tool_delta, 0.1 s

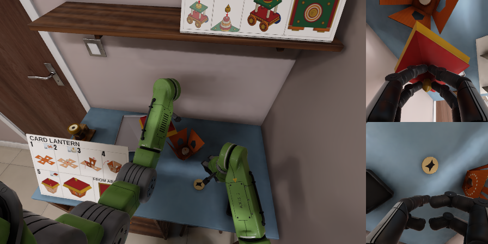R 133 726 319, -7 97 22, -64 -21 74, 0, tips 0 0 147, 18 11 108, -18 11 108, -18 -11 108. L -110 636 544, -22 94 27, -58 9 -81, 0, tips 19 8 145, 18 -7 145, -18 -15 147, -18 15 147. Base. Camera 1618, 0 77 64, 100 0 0

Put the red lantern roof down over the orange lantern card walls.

R500500500t500500500i500500500m500500500r500500500 L550493474499499491500t500488494i500517490m500522490r500478489 B500500500
